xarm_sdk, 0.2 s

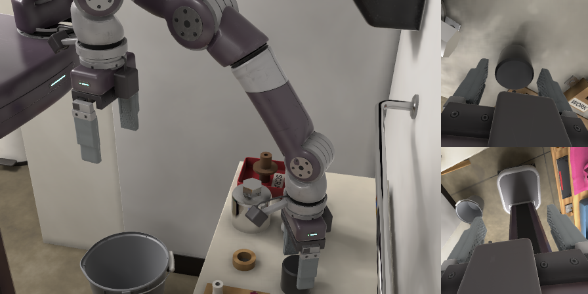R 287 12 318, 0 0 -100, 0 -100 0, 94. L 561 143 55, 0 0 -100, 56 -83 0, 76. Camera 731 -605 758, -34 78 -52, 92 40 1
right.set_servo_cartesian([287.0, 11.9, 317.9, 179.9, 0.1, 0.0])
right.set_gripper_position(850)
left.set_servo_cartesian([561.0, 143.1, 54.6, 179.8, -0.1, 33.7])
left.set_gripper_position(686)

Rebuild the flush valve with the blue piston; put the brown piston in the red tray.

right.set_servo_cartesian([286.9, 12.2, 317.9, 179.9, 0.1, 0.0])
left.set_servo_cartesian([561.1, 143.1, 43.4, 179.8, 0.0, 33.7])
